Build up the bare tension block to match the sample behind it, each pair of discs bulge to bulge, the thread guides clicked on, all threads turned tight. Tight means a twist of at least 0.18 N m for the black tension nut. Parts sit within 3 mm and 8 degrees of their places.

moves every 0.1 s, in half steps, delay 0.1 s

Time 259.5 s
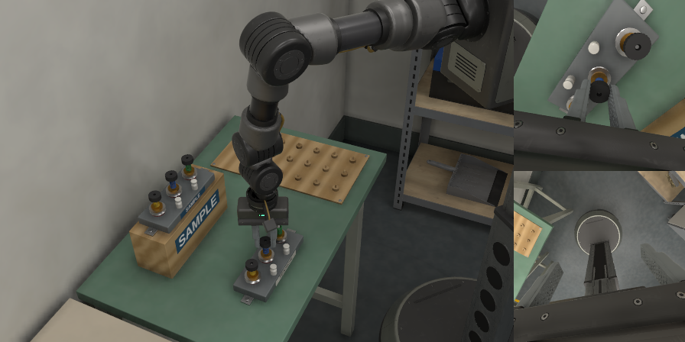C540 R642665627500600500593500537110e696585660 L494766500500600500400500505025e504634493

L503498503502620499500
L505498502502620499500e496500506
L505498502502620499500
L505498502502620499500
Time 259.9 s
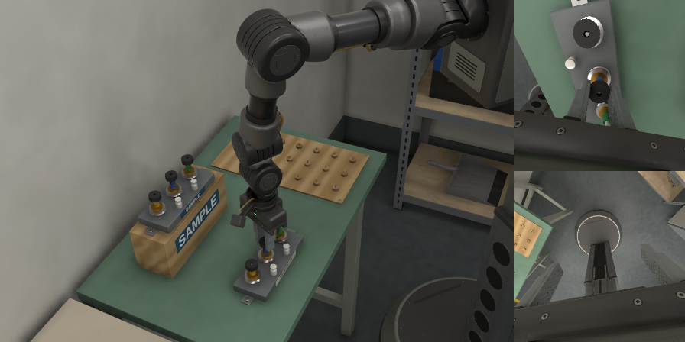C540 R642665627500600500593500537110e696585660 L494766500500600500445500584025e503634495

L504498500502622499500
L504498500502622499500
L504498500502622499500
L504498500502620499500e499498503
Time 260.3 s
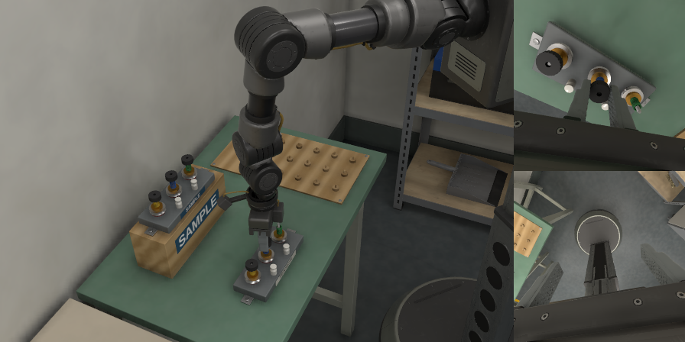C540 R642665627500600500593500537110e696585660 L494766501500600500526500597025e502634497

L504498500502620499500
L506498499502620499500
L505498498500620500500
L504498498500620500500
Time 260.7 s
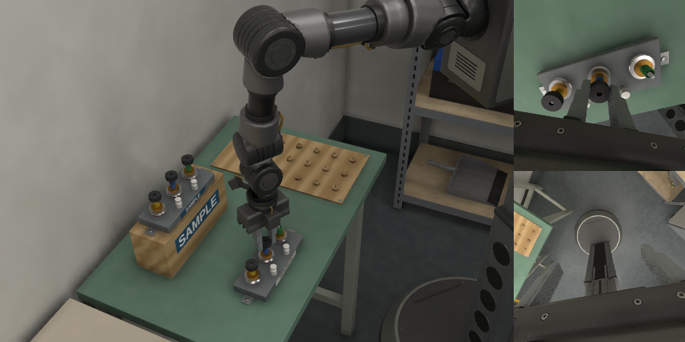C540 R642665627500600500593500537110e696585660 L494766501500600500589500546025e501634499

L504498498500622500500
L504498498500620500500
L504498498500620500500
L504498498500596500500e500500500
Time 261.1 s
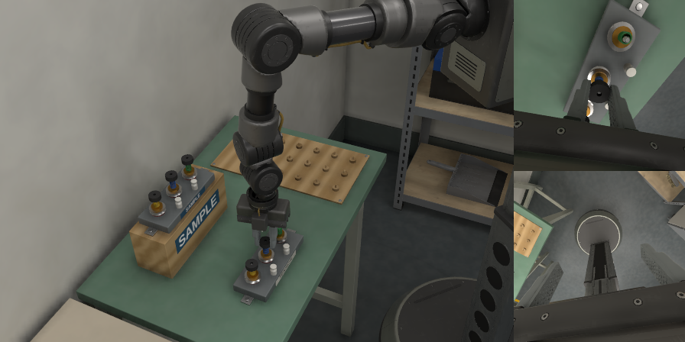C540 R642665627500600500593500537110e696585660 L494766501500600500593500464025e500634501

L504498498500550500500
L504498498500516500500
hold
hold
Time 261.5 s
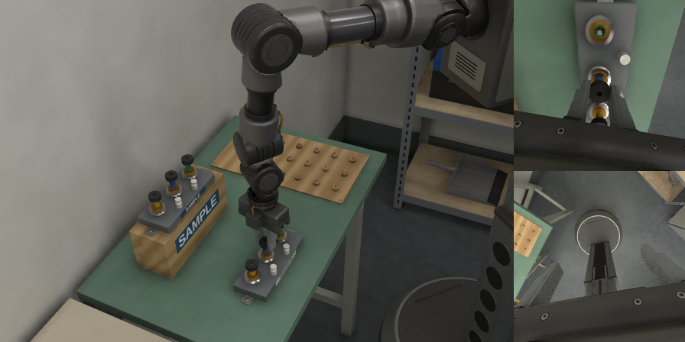C540 R642665627500600500593500537110e696585660 L494766501500600500576500436025e500634501

L504498498500498500510
L504498498500498500509
hold
hold
L500498500500492500500
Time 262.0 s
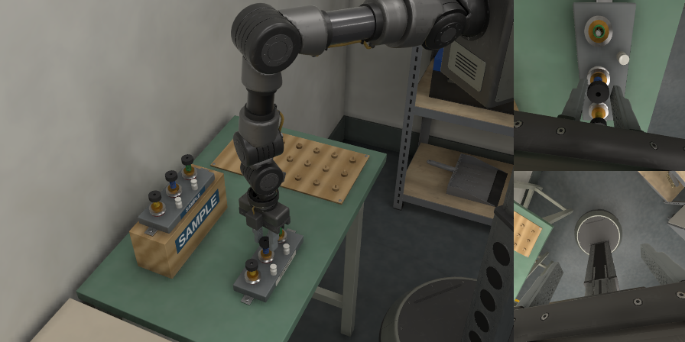C540 R642665627500600500593500537110e696585660 L495766501500600500577500436035e500633501

L498498501500454500500
L498500501500412500500
L499500498500388500500
L500500500500382500500
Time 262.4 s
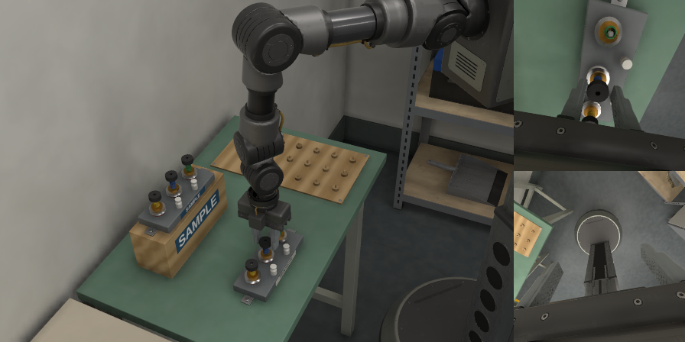C540 R642665627500600500593500537110e696585660 L495766501500600500592500461034e501633500

L500498500500380500500
L501500502500382500500
L502500499500382500500e507502486
L500500500500384500500
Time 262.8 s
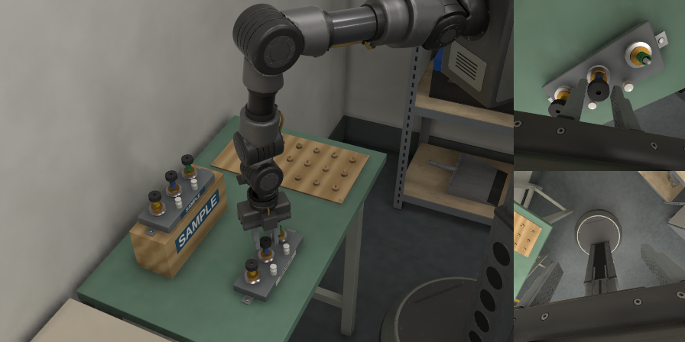C540 R643665627500600500593500537110e696585660 L495766501500600500591500541034e501633499

L500498500500382500500
L500500500500384500500
L500500500500382500500
L502500499499382498500
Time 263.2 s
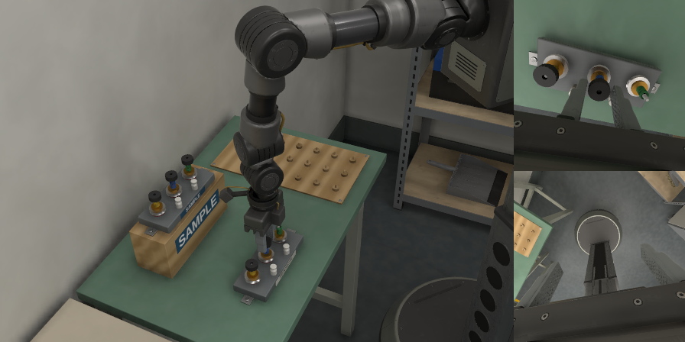C540 R643665627500600500593500537110e696585660 L495766501500600500534500594034e502634497

L500498500499382498500
L500500500500382500500e506502489
L500500500500384500500
L502500499500384500500
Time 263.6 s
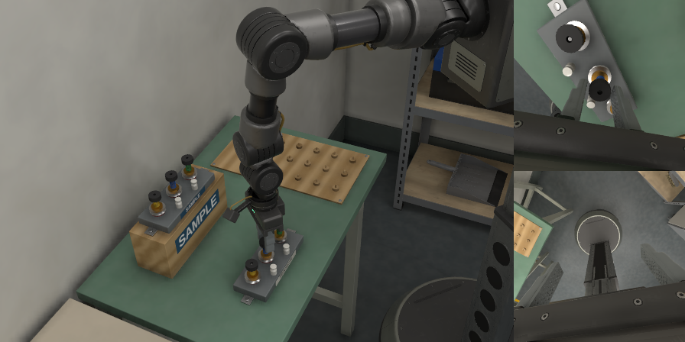C540 R642665627500600500593500537110e696585660 L495766501500600500463500593034e503634496

L502498499499384498500
L501500502500382500500e510504482
L500500500500382500500
L500500500500384500500
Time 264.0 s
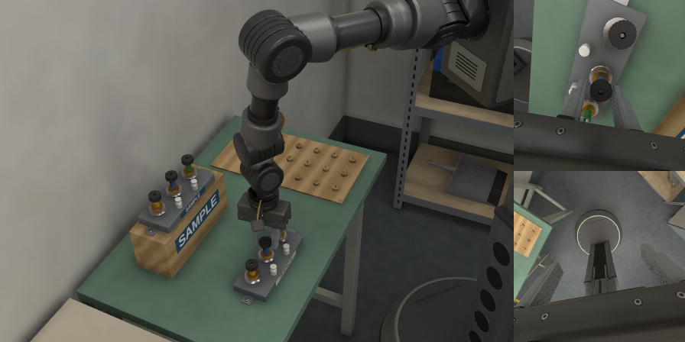C540 R643665627500600500593500537110e696585660 L495766501500600500404500527034e504634493

L501498497499382498500
L500500500499382498500
L500500500499382498500
L500500500500390500500
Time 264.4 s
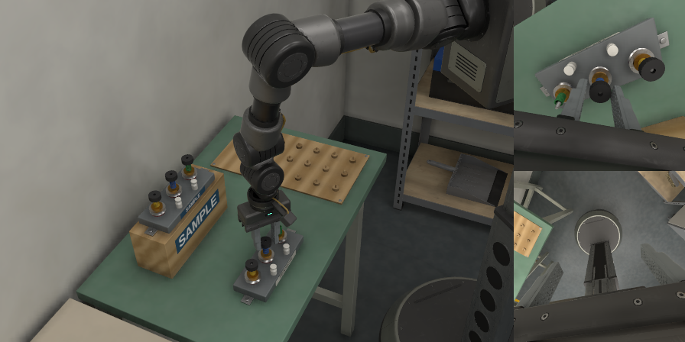C540 R643665627500600500593500537110e696585660 L495766500500600500414500448034e506635491

L500498500500426500500
hold
hold
L501500502500500500483
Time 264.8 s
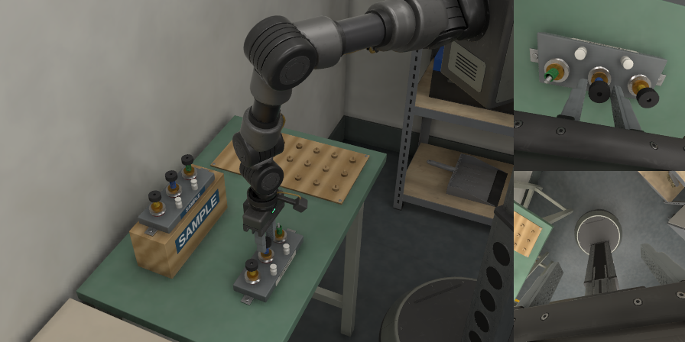C540 R643665627500600500593500537110e696585660 L495766500500600500452500412034e506635490

hold
hold
L501500502
L501500502500508500500
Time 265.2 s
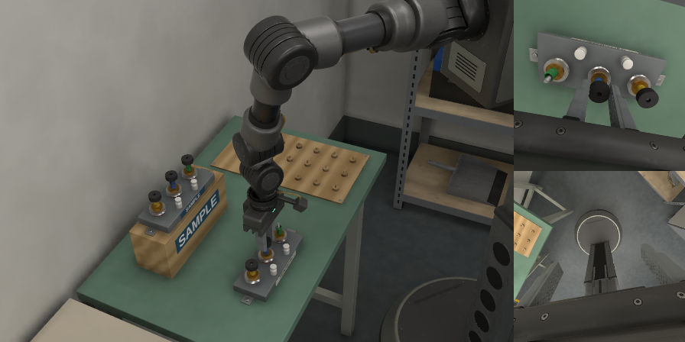C540 R642665627500600500593500537110e696585660 L495766500500600500452500412026e506635490

L501500502500544500500e500498500
L501500502500586500500
L501500502500608500500
L501500502500616500500
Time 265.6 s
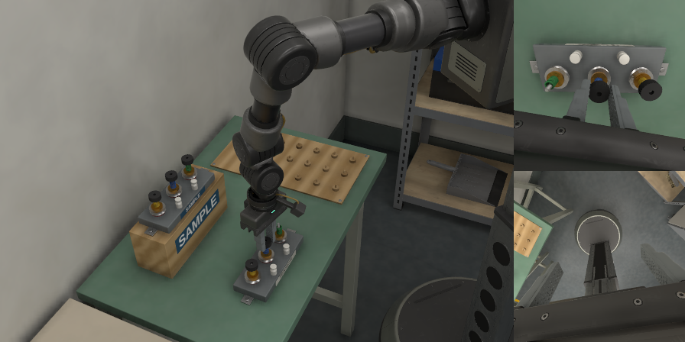C540 R642665627500600500593500537110e696585660 L495766500500600500430500429026e506635490

L502500504500616500500
L502500504502616499500
L503500503502614499500e496498506
L503500503502616499500
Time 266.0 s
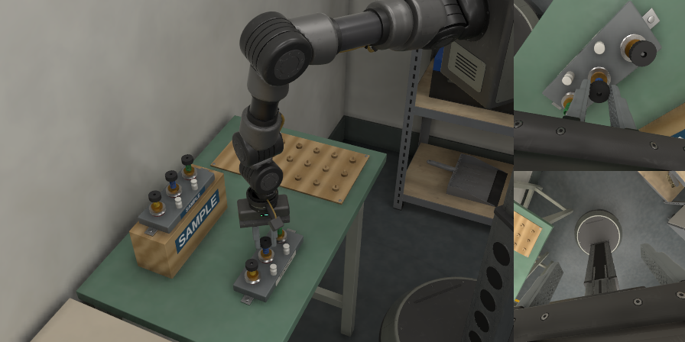C540 R642665627500600500593500537110e696585660 L494766500500600500400500499026e504634493

L504500500500616500500
L504500500500614500500
L504500500500614500490
L504500500500614500500
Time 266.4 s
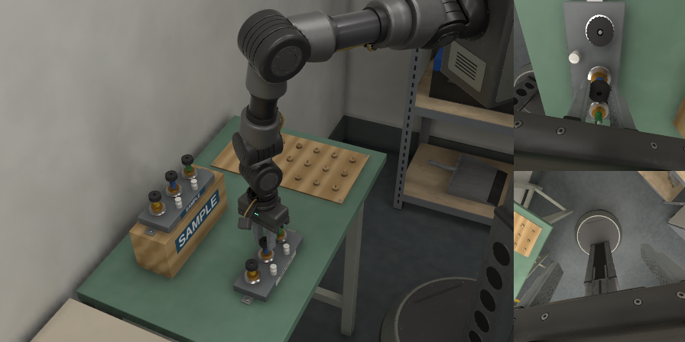C540 R642665627500600500593500537110e696585660 L494766501500600500423500564025e503634495

L504500500500614500500
L504500500503616501500e499498503
L504500500502614499500
L504500500502616499500
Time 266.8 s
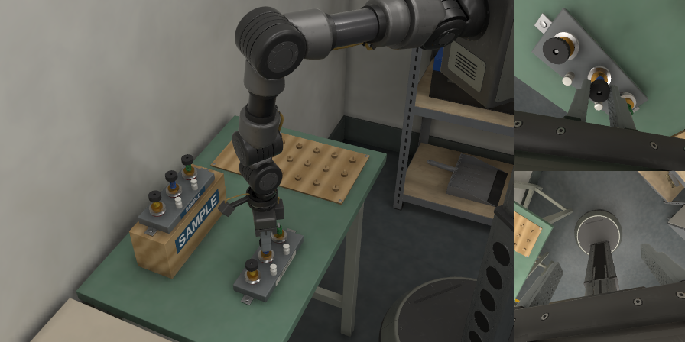C540 R642665627500600500593500537110e696585660 L494766501500600500490500600025e502634497

L504498500502614499500
L504498500500614500500
L504498500502614499500
L504498500502616499500
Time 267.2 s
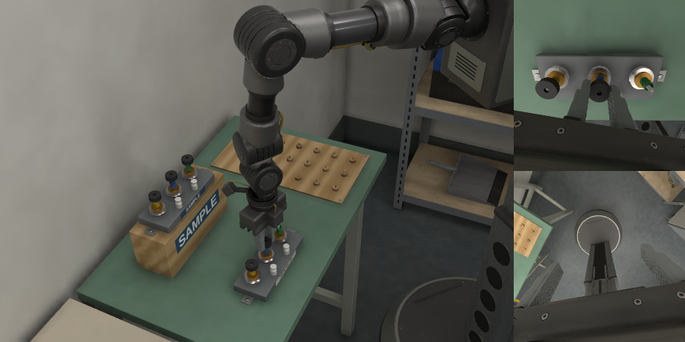C540 R642665627500600500593500537110e696585660 L494766501500600500571500570025e502634498

L504498500502614499500
L504498498502614499500e499500503
L504498498500614500500
L504498498500608500500
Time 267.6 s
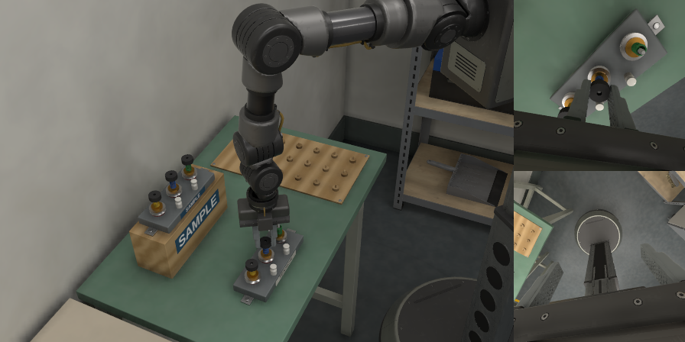C540 R642665627500600500593500537110e696585660 L494766501500600500600500499025e501633500

L504498498500572500500
hold
L504498500500508500500
hold
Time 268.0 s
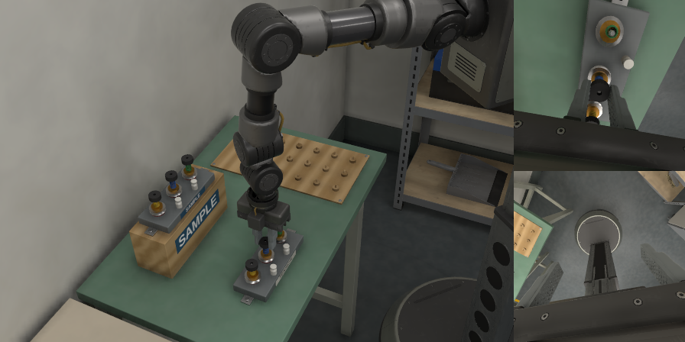C540 R642665627500600500593500537110e696585660 L494766501500600500587500451025e500633501

hold
L504498500499502498510
hold
hold
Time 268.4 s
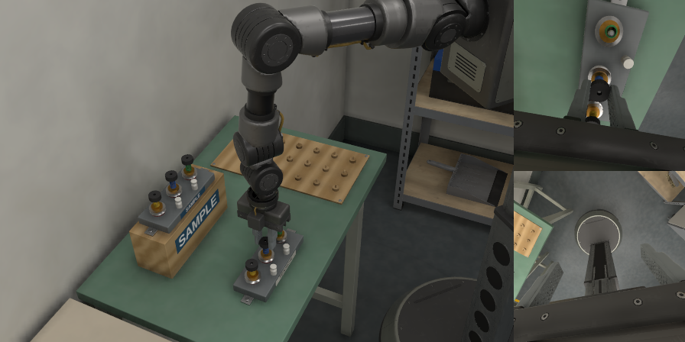C540 R642665627500600500593500537110e696585660 L494766501500600500587500450029e500633501

hold
L499490498
L498472501
L497458523
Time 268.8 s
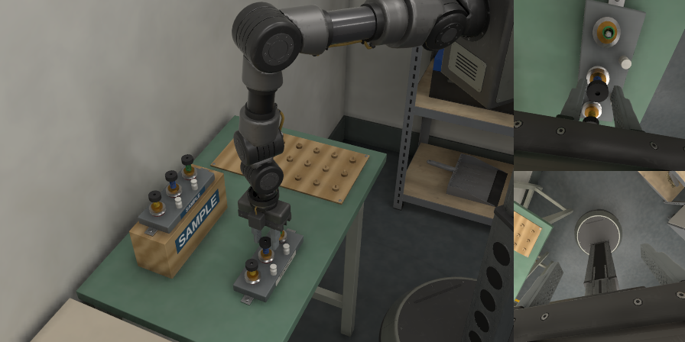C540 R643665627500600500593500537110e696585660 L495765501500600500586500450035e501633501

L496460559
L497472580500486500500
L496486579500458500500
L494494575500438500505
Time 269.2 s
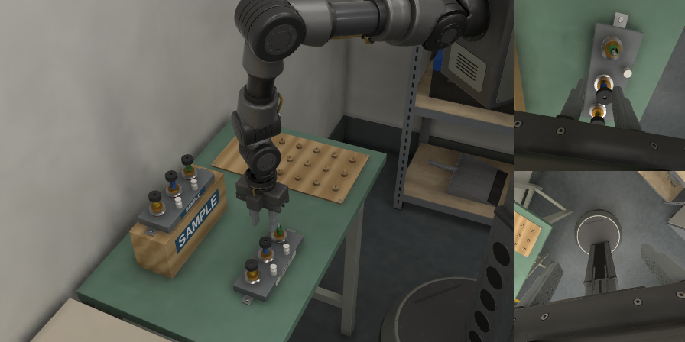C540 R643665627500600500593500537110e696585660 L494759508500600500587500450035e502627501

L493498582500432500500
L493498595500434500500
L493498606500436500500
L495500614500436500500
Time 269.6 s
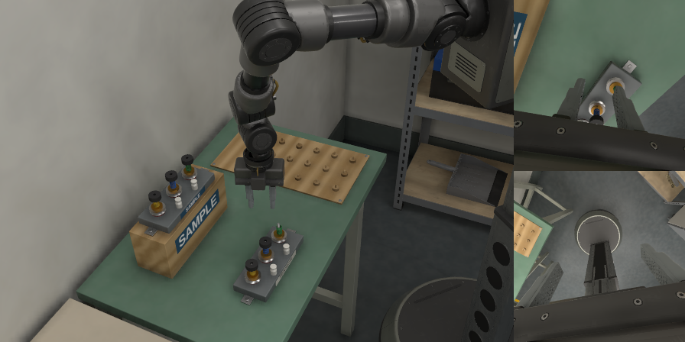C540 R642665627500600500593500537110e696585660 L493757527500600500600500495040e500630502

L494500621500434500500
L492500622500434500500
L491500620500436500500
L491500620500436500500
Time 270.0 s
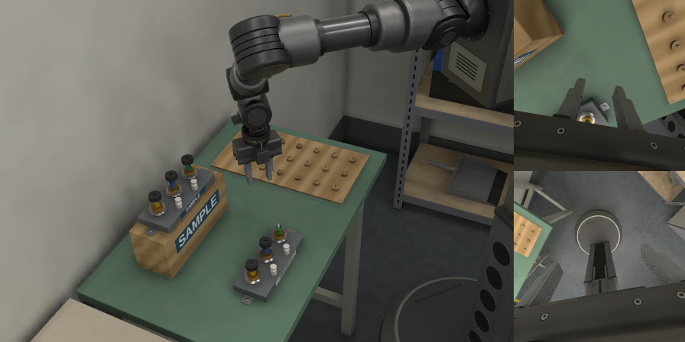C540 R643665627500600500593500537110e696585660 L491757550500600500592500538040e497643507

L494500621500436500500
L493500620498436501500e489586582
L493500620498436501500
L494500621498436501500e496562603
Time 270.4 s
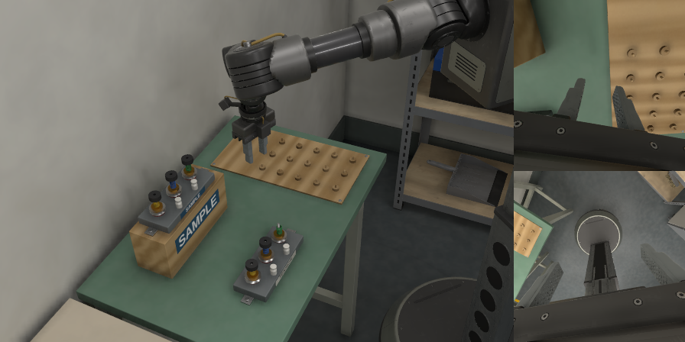C540 R642665627500600500593500537110e696585660 L489757574500600501567499574040e494661519

L495502619500436500500e498542611
L494500613500436500500e500520607
L494500604500436500500e503506604
L495502586498434501500e505496594
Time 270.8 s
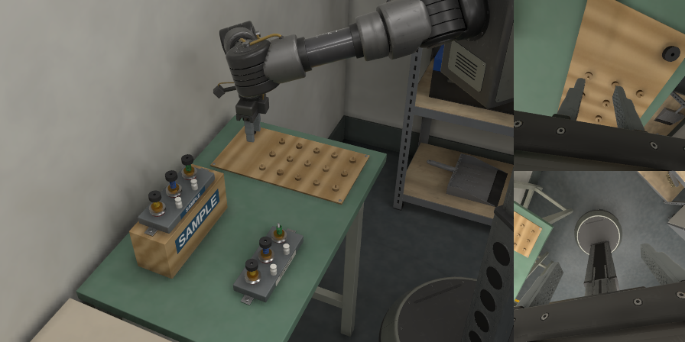C540 R642665627500600500593500537110e696585660 L488757598501600500528499596040e493671541

L494504573499432503500e506488581
L495508566501438502500e508490571
L495512562500450500500e513494567
L496524570500466500500e522508578
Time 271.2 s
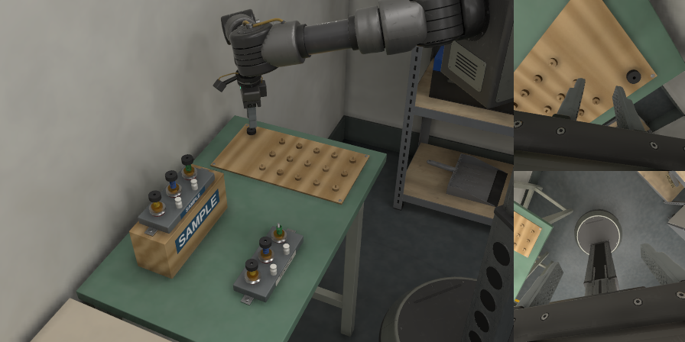C540 R643665627500600500593500537110e696585660 L486758614500600500483500599040e494669558

L495542581501484502500e533520597
L498556573
L497556547
L499542518
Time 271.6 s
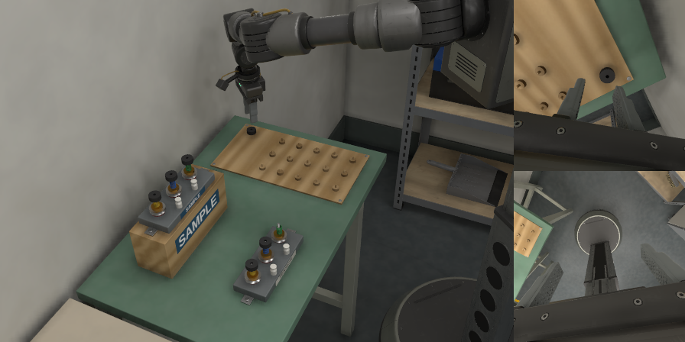C540 R643665627500600500593500537110e696585660 L485766628500600500468500595040e500672575

L499520503
hold
L501500497500500500500
hold
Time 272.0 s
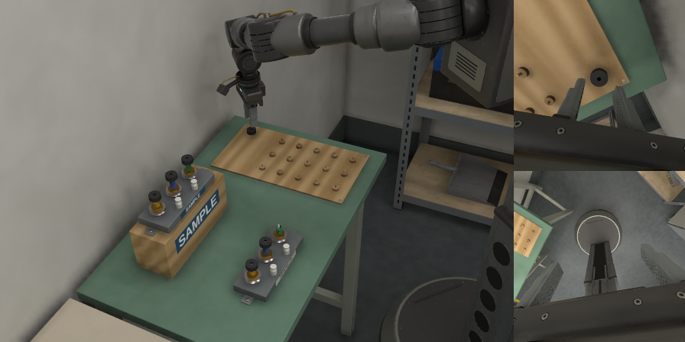C540 R642665627500600500593500537110e696585660 L485771631500600500468500595040e503675579

hold
L500500500
hold
hold
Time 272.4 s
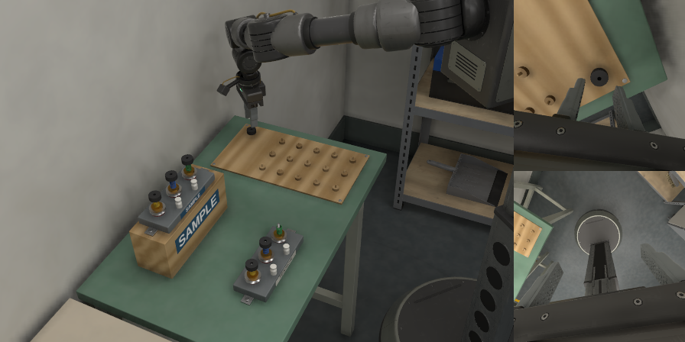C540 R643665628500600500593500537110e696585660 L485771631500600500468500595040e503675579

L499500498
hold
hold
hold
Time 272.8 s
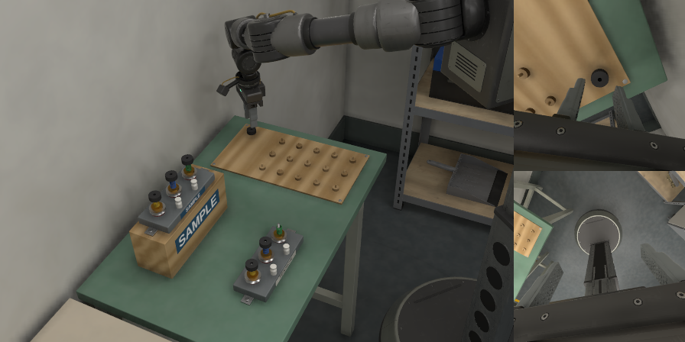C540 R643665627500600500593500537110e696585660 L485771631500600500468500595040e503675579

hold
L499512498
L499524498
L502538499
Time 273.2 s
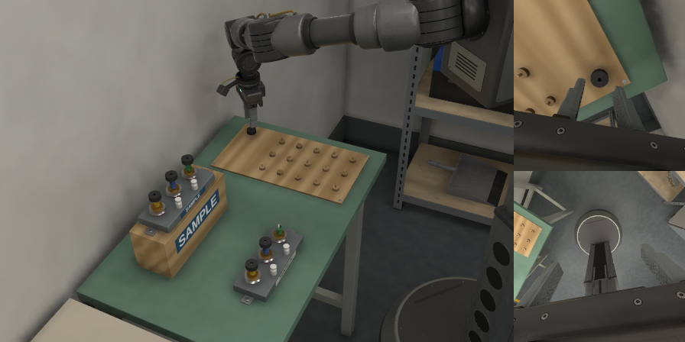C540 R643665627500600500593500537110e696585660 L485772631500600500468500595040e503676579

L501542502
L500536500
L500524500
hold
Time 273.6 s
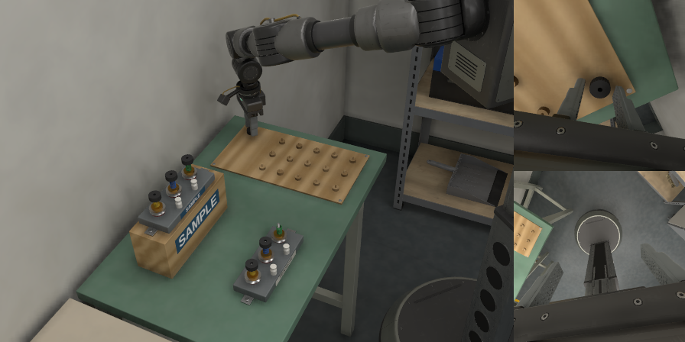C540 R642665627500600500593500537110e696585660 L485780630500600500468500595040e506680582

hold
L500500500
L500500500500500500480
hold
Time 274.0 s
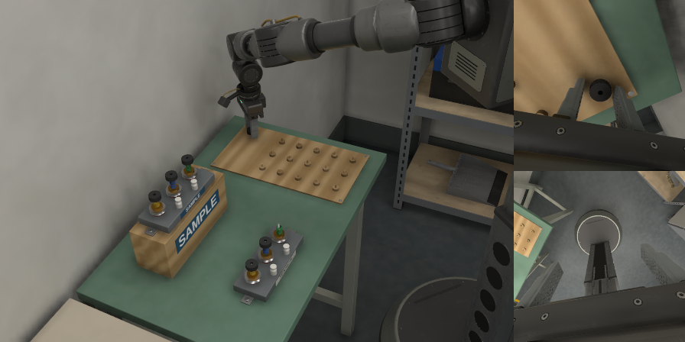C540 R643665627500600500593500537110e696585660 L485781630500600500468500595040e507681582

hold
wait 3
L500500500500500500490
L500496500
L500480500
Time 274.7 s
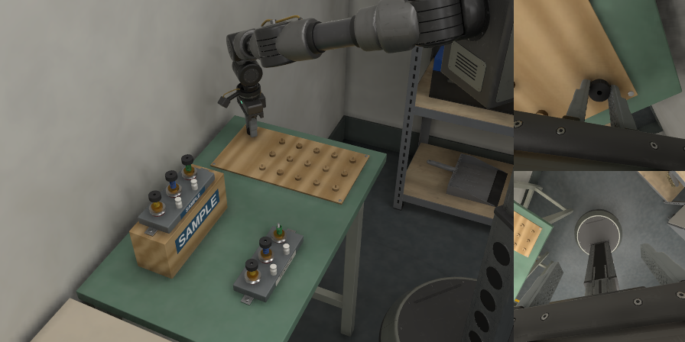C540 R643665627500600500593500537110e696585660 L485781630500600500468500595027e507681583

L500456500
L502426495
L505408482
L506412455500498500500
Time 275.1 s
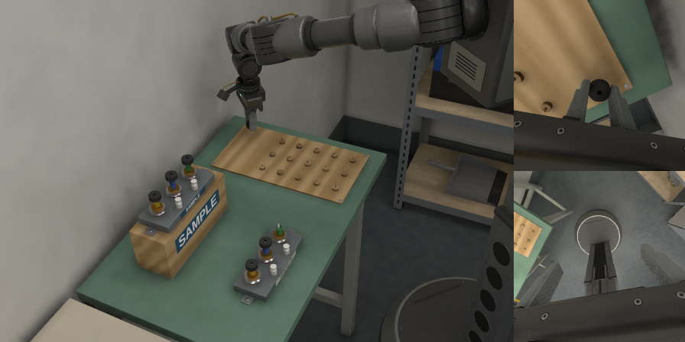C540 R642665627500600500593500537110e696585660 L485773630500600500468500595027e503677579

L510434430500490500500
L510460425499468498500
L510480430499446498500
L511490431499434498500
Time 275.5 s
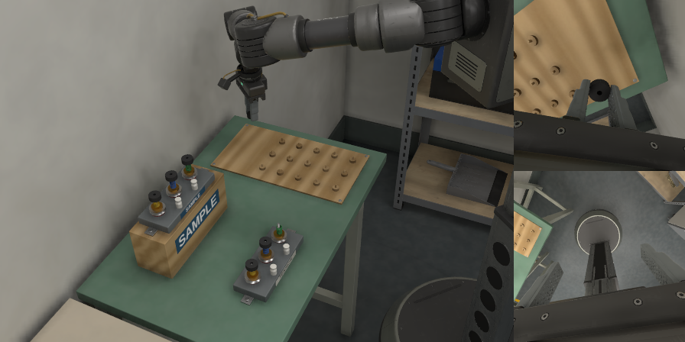C540 R643665627500600500593500537110e696585660 L487759619499600501460499591027e495669563

L512494424499432498500
L514496410499430498500
L517498396499430498500
L517500387499430498500
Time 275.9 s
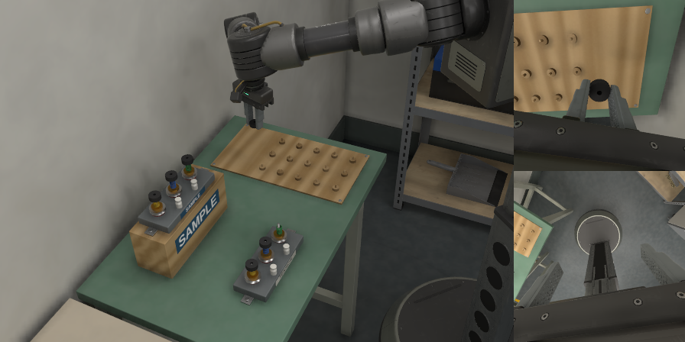C540 R642665628500600500593500537110e696585660 L489757605500600500423500564027e493668548

L517500387502432499500
L519500386499432498500
L518500389499432498500
L518500389499430498500
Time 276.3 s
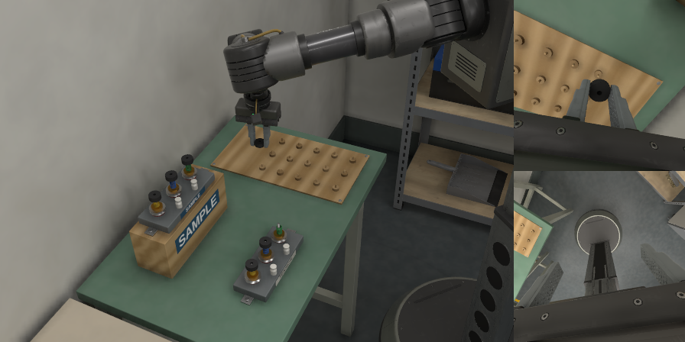C540 R642665627500600500593500537110e696585660 L492757582499600500402499521027e492662527

L517500387500430500500
L518498384502430499500
L517500387502432499500
L516500394499432498500e523446435
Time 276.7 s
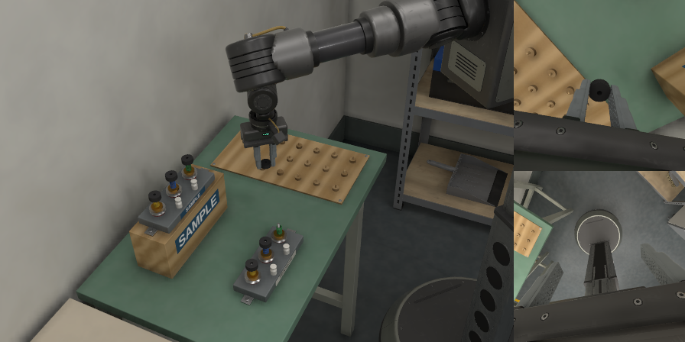C540 R642665627500600500593500537110e696585660 L495757562499600500402499478027e495651510

L514500406499434498500e523454450
L512500420502434499500e522458457
L512502429500432500500e518464468
L509500443500430500500
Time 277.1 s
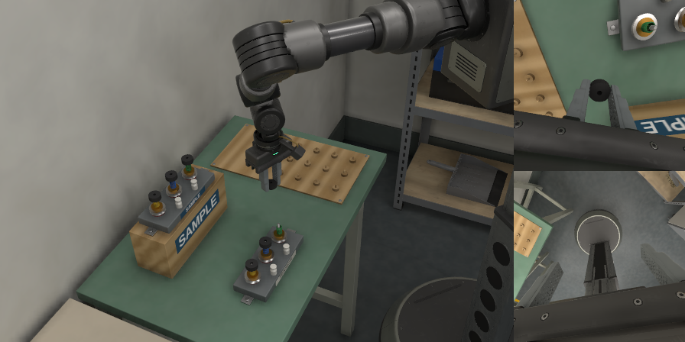C540 R643665627500600500593500537110e696585660 L499758540500600500427500432027e500641500

L508502446499434498500
L509506432500456500500
L511510418500480500500
L511516423
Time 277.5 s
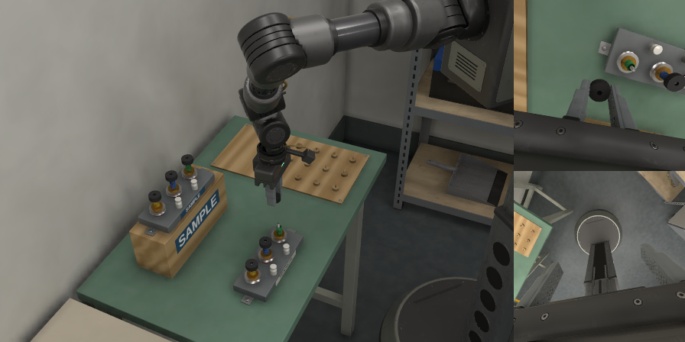C540 R643665627500600500593500537110e696585660 L501758530500600500459500409027e503636495

L508518444
L503514472
hold
hold
